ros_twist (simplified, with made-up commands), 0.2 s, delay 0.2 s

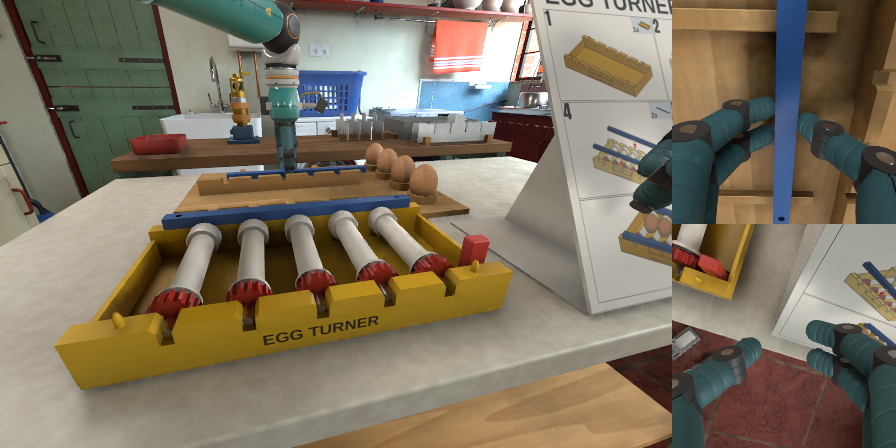R 428 -99 123, 32 23 -92, 83 -54 16, 32, tips 0 -25 145, 12 24 147, -12 24 146. L 669 333 34, 1 0 -100, -83 -56 -1, 14, tips 0 17 146, 12 -14 147, -12 -14 147. Base. Head 22 25. Camera 187 35 169, 84 34 -42, 38 -93 0

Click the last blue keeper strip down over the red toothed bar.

right_twist: {linear: {x: 0.000, y: 0.000, z: 0.000}, angular: {x: 0.00, y: 0.00, z: 0.00}}
right_gripper: {position: 0.032}
right_thumb: {thumb_x: 0.000, thumb_y: 0.000, thumb_z: 0.000}
right_index: {index_x: 0.000, index_y: 0.000, index_z: 0.000}
right_middle: {middle_x: 0.000, middle_y: 0.000, middle_z: 0.000}
left_twist: {linear: {x: 0.000, y: 0.000, z: 0.000}, angular: {x: 0.00, y: 0.00, z: 0.00}}
left_gripper: {position: 0.000}
left_thumb: {thumb_x: 0.000, thumb_y: -0.033, thumb_z: -0.022}
left_index: {index_x: 0.000, index_y: 0.027, index_z: -0.012}
left_middle: {middle_x: 0.000, middle_y: 0.027, middle_z: -0.014}
cmd_vel: {linear: {x: 0.000, y: 0.000}, angular: {z: 0.00}}
head: {pan: 0.00, tilt: 0.00}
